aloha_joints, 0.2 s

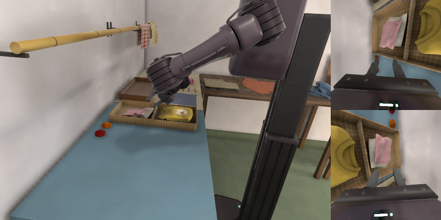R joints 5 62 -36 112 -17 -26 -18, 515 -223 136, 67 29 -68, 68 11 72, 40. L joints 57 17 -96 98 -31 -75 43, 487 -57 140, 73 -6 -68, -68 -11 -72, 39. Torso joints 825. Base. Camera 135 897 547, 25 -88 -40, -95 -30 6
[0.998, 0.295, -1.679, 1.717, -0.547, -1.308, 0.758, 0.35, 0.092, 1.082, -0.636, 1.948, -0.304, -0.455, -0.309, 0.37, 0.825, 0.000, 0.000, 0.000]

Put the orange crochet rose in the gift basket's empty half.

[1.007, 0.344, -1.685, 1.771, -0.547, -1.314, 0.762, 0.35, 0.087, 1.091, -0.633, 1.962, -0.298, -0.458, -0.306, 0.38, 0.825, 0.000, 0.000, 0.000]
